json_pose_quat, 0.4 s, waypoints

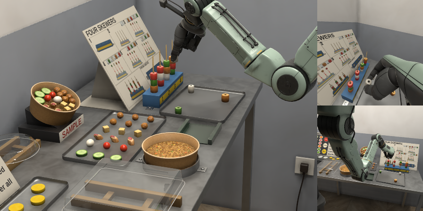R 712 116 184, 35 22 -91, 53 -85 0, 4, tips 19 41 148, 21 74 149, 8 52 78, -13 50 70. Base. Camera -542 1154 672, 73 -56 -38, -62 -79 -2
{"arm": {"position": [0.712, 0.116, 0.184], "rotation": [0.060, -0.940, -0.266, -0.204], "gripper": 0.004, "thumb": [0.019, 0.041, 0.148], "index": [0.021, 0.074, 0.149], "middle": [0.008, 0.052, 0.078], "ring": [-0.013, 0.050, 0.070]}, "base": [0.000, 0.000, 0.000]}

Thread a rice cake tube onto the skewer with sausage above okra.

{"arm": {"position": [0.759, 0.137, 0.206], "rotation": [0.060, -0.939, -0.267, -0.206], "gripper": 0.000, "thumb": [0.022, 0.054, 0.144], "index": [0.023, 0.061, 0.146], "middle": [0.008, 0.053, 0.076], "ring": [-0.013, 0.051, 0.068]}}
